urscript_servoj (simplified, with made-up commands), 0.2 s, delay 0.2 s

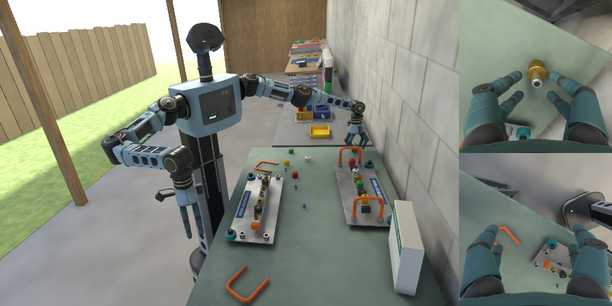R joints 52 74 -51 97 -99 93 44, 459 -416 1031, 0 1 -100, -91 42 0, 112, tips 18 -65 131, 19 65 131, -19 65 131, -19 -65 131. L joints 64 52 -98 10 -57 68 8, 446 645 880, 9 -6 -99, 55 84 0, 40, tips 19 28 131, 19 -28 131, -19 -28 131, -19 28 131. Torso joints 795. Base. Camera 1156 -749 1607, -73 54 -43, 64 76 -12
right: servoj([0.9131, 1.2833, -0.8867, 1.6912, -1.7352, 1.6284, 0.7740])
right: rq_move(0)
right: set_thumb([0.018, -0.065, 0.131])
right: set_index([0.019, 0.065, 0.131])
right: set_middle([-0.019, 0.065, 0.131])
right: set_ring([-0.019, -0.065, 0.131])
left: servoj([1.1104, 0.9037, -1.7083, 0.1671, -0.9917, 1.1946, 0.1473])
left: rq_move(165)
left: set_thumb([0.019, 0.028, 0.131])
left: set_index([0.019, -0.028, 0.131])
left: set_middle([-0.019, -0.028, 0.131])
left: set_ring([-0.019, 0.028, 0.131])
set_torso([0.795])
set_base([0.000, 0.000, 0.0000])

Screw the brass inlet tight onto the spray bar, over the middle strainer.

right: servoj([0.9120, 1.2806, -0.8881, 1.6889, -1.7371, 1.6266, 0.7740])
right: set_thumb([0.019, -0.064, 0.131])
right: set_index([0.019, 0.064, 0.131])
left: servoj([1.1098, 0.9030, -1.7178, 0.1686, -0.9841, 1.1916, 0.1490])
left: set_ring([-0.019, 0.027, 0.131])
set_torso([0.793])
